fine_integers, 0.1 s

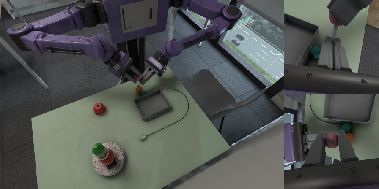R 432 -131 133, 31 57 -76, 38 -81 -45, 28. L 422 -101 78, 30 -84 -45, -94 -34 1, 6. Base. Camera 845 -249 672, -50 17 -85, 35 94 -2
43155,-13057,13296,-24940,-3884,-5605,2831,42185,-10120,7777,18498,-12965,11311,582,0,0,0

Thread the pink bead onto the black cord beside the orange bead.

42896,-12288,11683,-24936,-3894,-5606,1859,42205,-10091,7785,18484,-12969,11326,0,1,0,-1
